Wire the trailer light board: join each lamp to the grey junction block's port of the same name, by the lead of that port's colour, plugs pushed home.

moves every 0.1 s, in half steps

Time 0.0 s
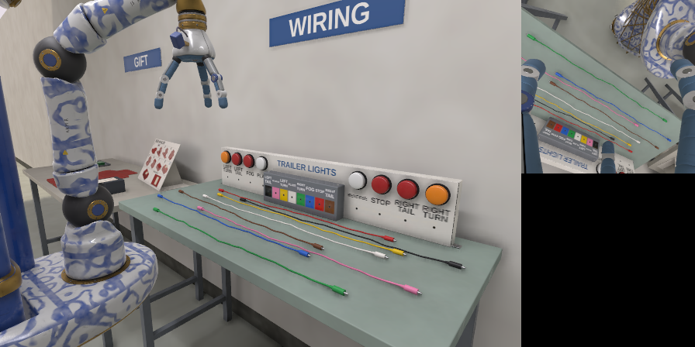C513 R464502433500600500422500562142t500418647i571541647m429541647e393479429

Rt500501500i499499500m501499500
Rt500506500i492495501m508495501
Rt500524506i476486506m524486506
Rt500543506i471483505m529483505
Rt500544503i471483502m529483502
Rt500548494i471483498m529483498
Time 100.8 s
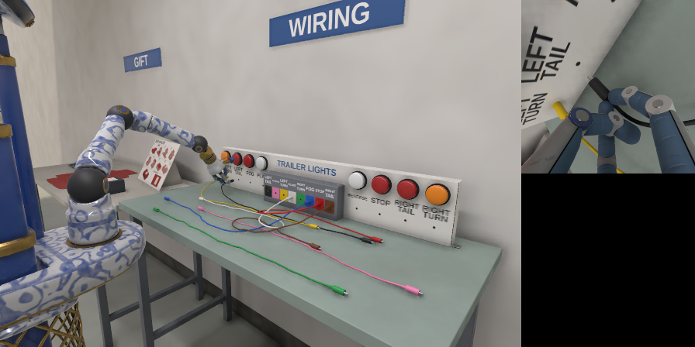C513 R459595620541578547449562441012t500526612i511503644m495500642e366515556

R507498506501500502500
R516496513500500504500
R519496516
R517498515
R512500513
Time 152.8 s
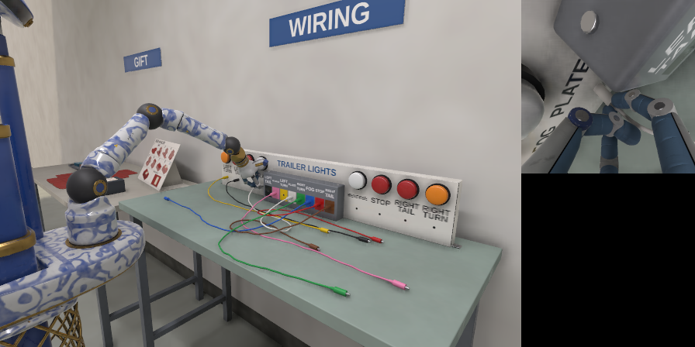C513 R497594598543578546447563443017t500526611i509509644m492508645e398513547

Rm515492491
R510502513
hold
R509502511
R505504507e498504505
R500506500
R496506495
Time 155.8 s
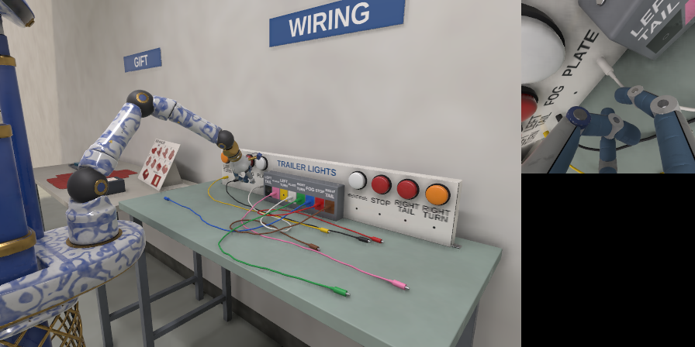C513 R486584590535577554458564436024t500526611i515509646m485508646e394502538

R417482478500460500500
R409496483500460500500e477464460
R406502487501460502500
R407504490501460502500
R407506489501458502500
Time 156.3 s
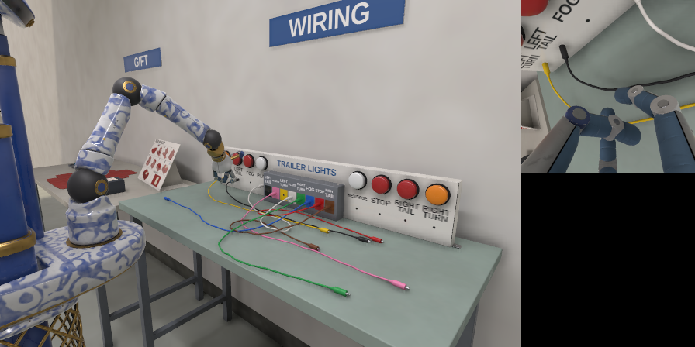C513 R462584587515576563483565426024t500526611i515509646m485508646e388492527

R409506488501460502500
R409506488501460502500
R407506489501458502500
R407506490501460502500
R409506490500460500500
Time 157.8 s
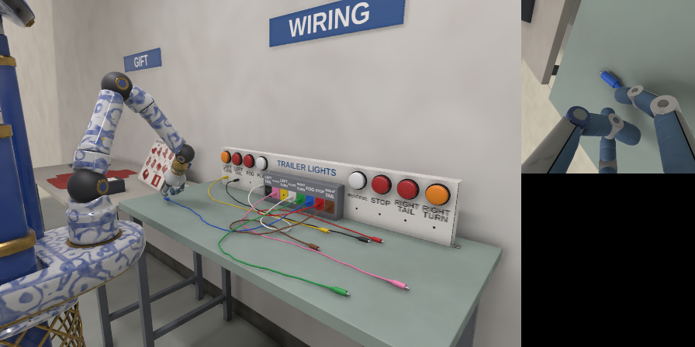C513 R399597582456574550549567444024t500526611i515509646m485508646e381488523

hold
hold
hold
hold
R495512513500494500500
R488524524500490500500
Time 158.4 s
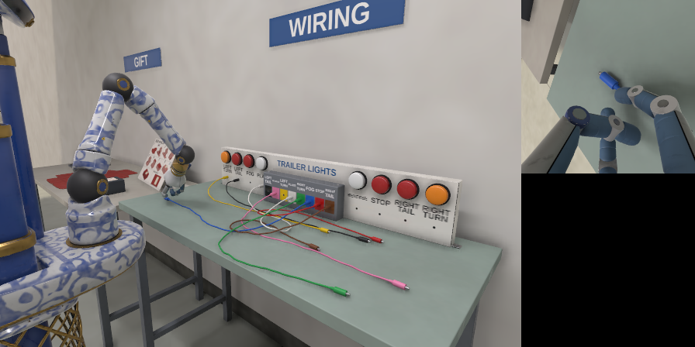C513 R398598583455574549550567445024t500526611i515509646m485508646e382489525

R486530525500490500500
R490528517502494499500
R495524509502496499500
R497520503
hold
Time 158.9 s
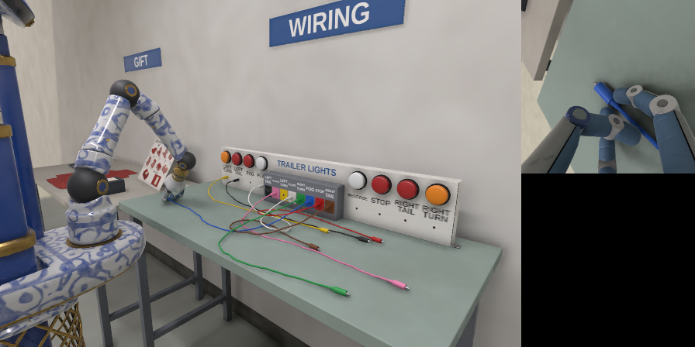C513 R396605587452574547553567448022t500526611i514506645m485506646e383493532

R498506501i501504502m500504502
Ri502507503m499508503
Ri503510504m499511504
Ri491501501m510502501
Ri476491487m525492486
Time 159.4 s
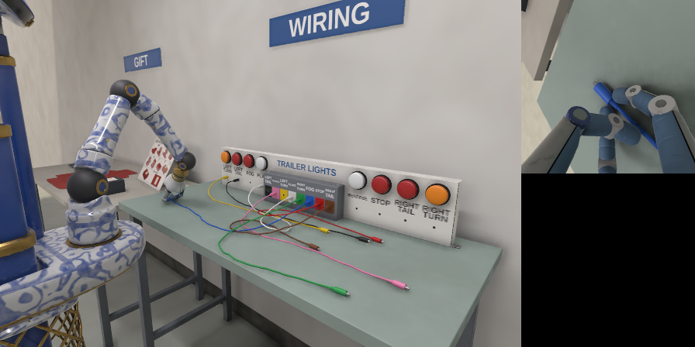C513 R396604587452574547553567448021t500526611i514506646m487506647e383493532

R498508501i477491487m523492486
Ri483496489m517496489
Ri483499491m517499491
hold
hold
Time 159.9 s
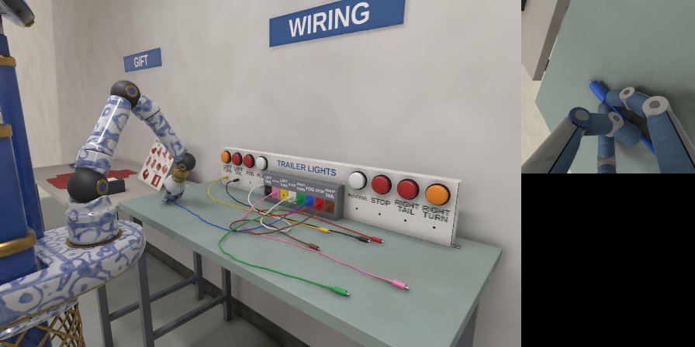C513 R396606587453574547553567448013t500526611i509502644m492501644e383494532

hold
hold
hold
R501478497500504500500
R504454494500510500500
R508436492500520500500
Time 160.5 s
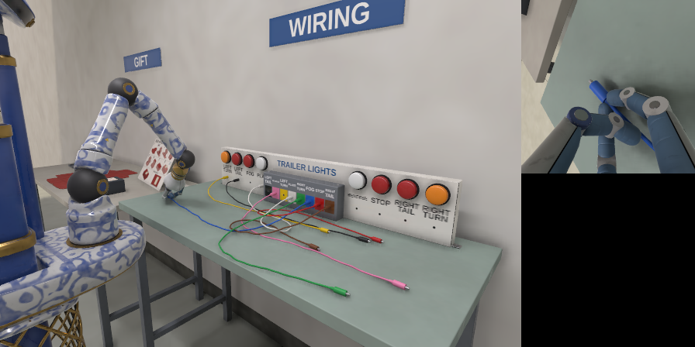C513 R396601587454574549551567446013t500526611i509502644m492502644e382491528

R513430495500530500500
R524436496499536503500
R541444500499536503500
R557464507500536500500
R569482510500536500500
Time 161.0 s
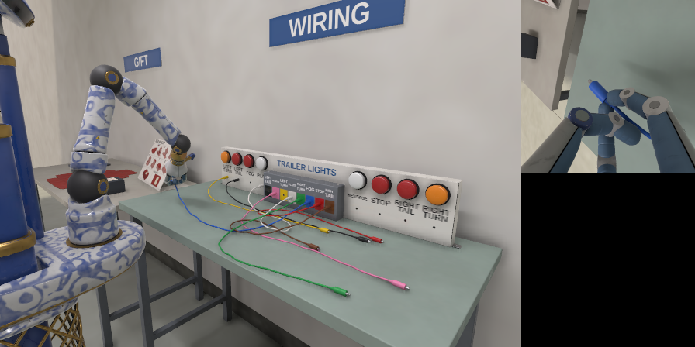C513 R406586587471574560532567433013t500526611i509502644m492502644e377483513

R573494513500538500500
R575500515500538500500
R573500513499538498500
R573500513499536498500
R573500513500536500500e501510523
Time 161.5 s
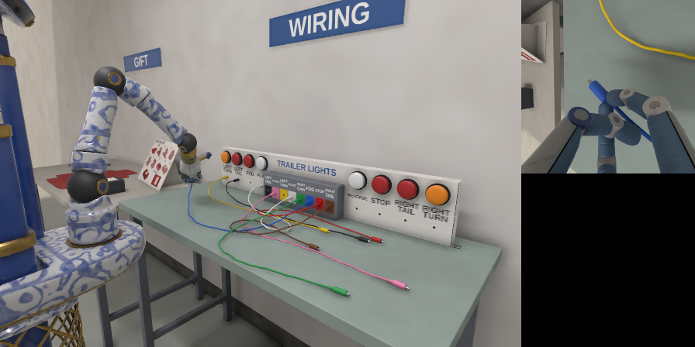C513 R425586591492575566508566426013t500526611i509502644m492502644e379484516

R573502513500538500500
R571500516499538498500
R573500513499538498500
R573500513500536500500
R571500516500536500500
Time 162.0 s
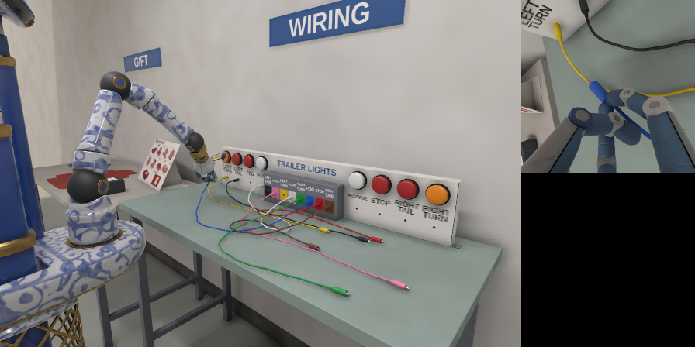C513 R445586594514575564483566427013t500526611i509502644m492502644e381488523

R571500516499538498500
R571500516499538498500
R572506518500538500500
R569514521500538500500
R561524527499536498500
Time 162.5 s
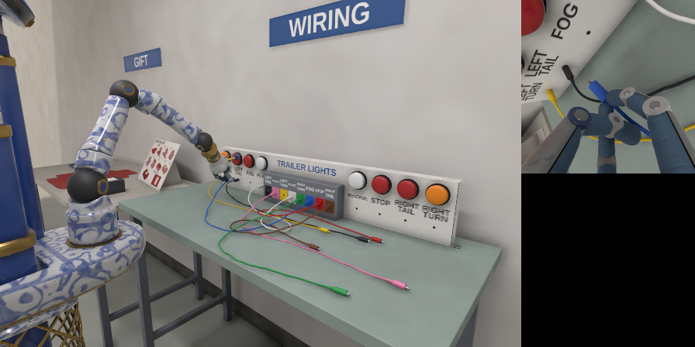C513 R465588599534576555459565436013t500526611i509502644m492502644e383494533

R550530531499534498500
R538534530499524498500
R525532524499514498500
R514518514502506499500
R504504505502502499500
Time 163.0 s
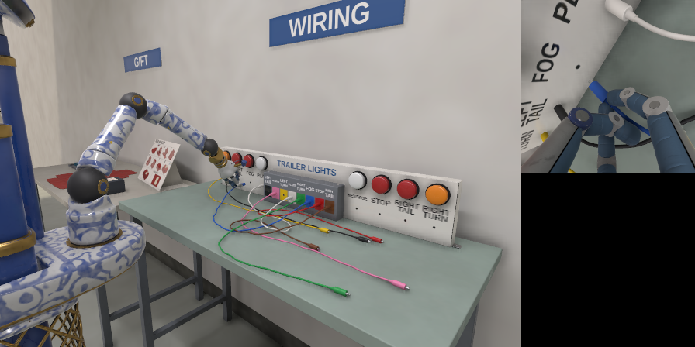C513 R475595605545576548448565445013t500526611i509502644m492502644e385504544

hold
hold
R505498507501502497500
R513496512503506497500
R515498515503506497500
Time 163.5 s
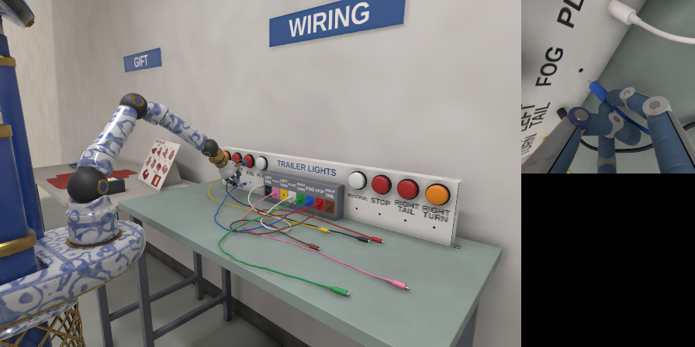C513 R476595606547574548448567447013t500526611i509502644m492502644e385504545

R515498515503504497500
R512500513
R509502511
R506502510
R506502508
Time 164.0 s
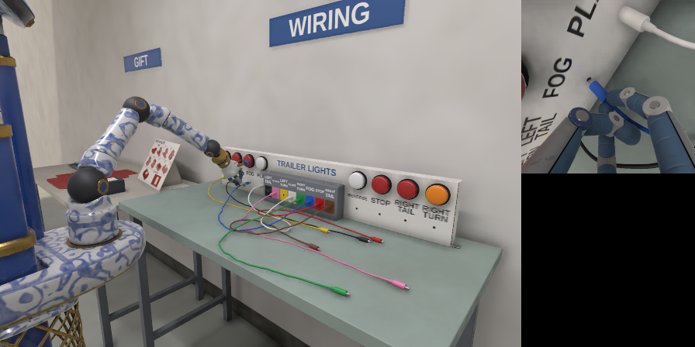C513 R479595609548573548448568448013t500526611i509502644m492502644e386507547

R508498510
R513494512
R515492515
R516494517
R517496519
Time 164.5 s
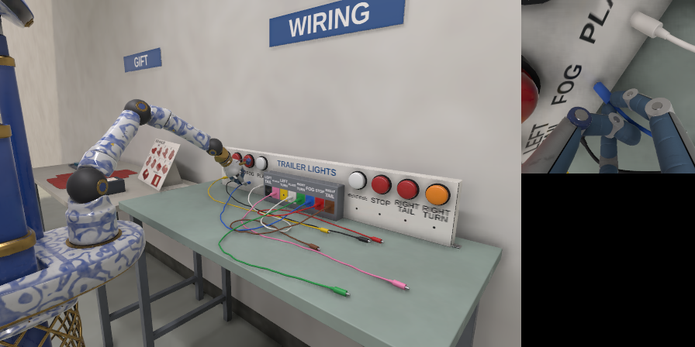C513 R481594612548573548448568448015t500526611i509506645m492506645e387510549

R518496518
R513496516500500500500
hold
R510502513
hold
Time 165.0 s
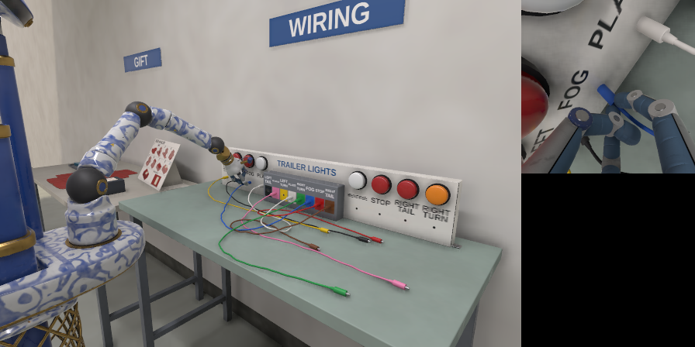C513 R482593613548574547447567448020t500526611i510511646m493511645e387512550

hold
R505504507
R501506502
R497508497e496496500
R493506494e495494498
hold
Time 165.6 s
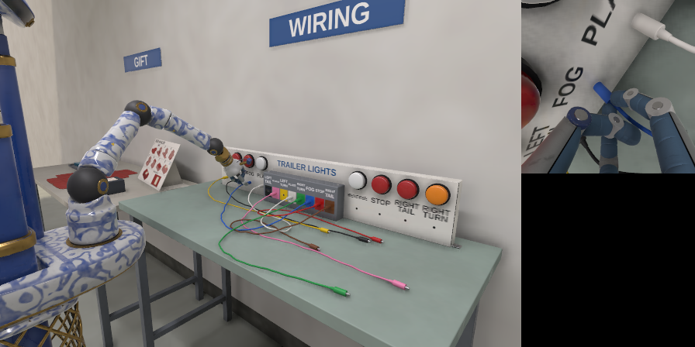C513 R481594612548574547448568448014t500526611i510505645m493505645e386510550

Ri482497491m516497492
hold
Ri483498491
Ri501502498m498502498
Ri512507499m488507499
R499500498i512507498
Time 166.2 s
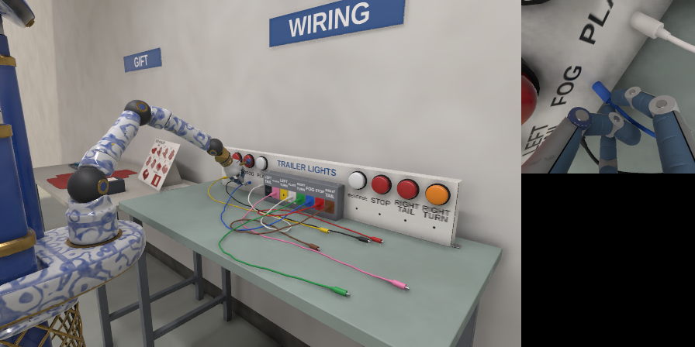C513 R481594612548574548448568448021t500526611i514508644m488507644e386510550

Ri512507498m488507498
Ri502501501m496502501
R500500500i496498503m502499503
hold
Ri495498502m504498502
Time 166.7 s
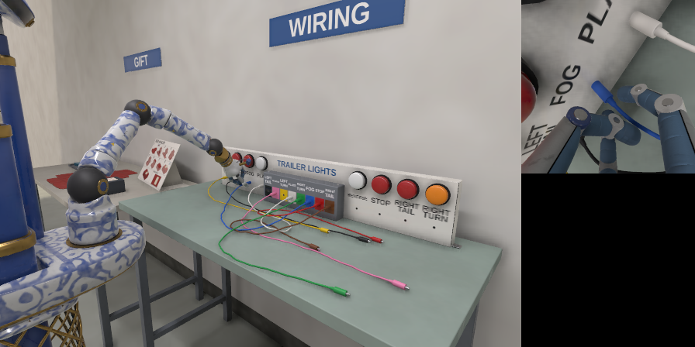C513 R481594612548574548448568448028t500526611i517510646m483510646e386510549

hold
Rm502499500
hold
hold
R487482488
R472464473
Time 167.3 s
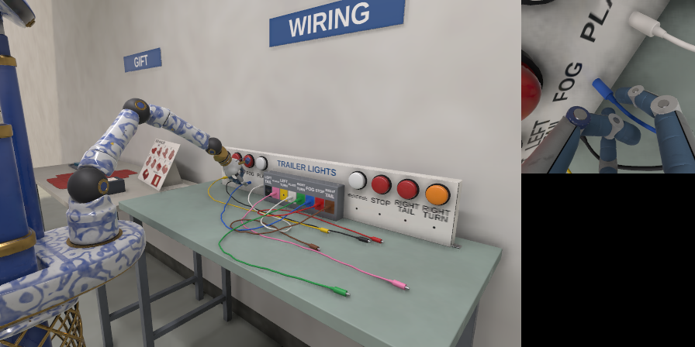C513 R479592610548574548448568448024t500526611i515509647m485509646e385508548

R455454454
R447454444
R437460435
R430468429
R432474429
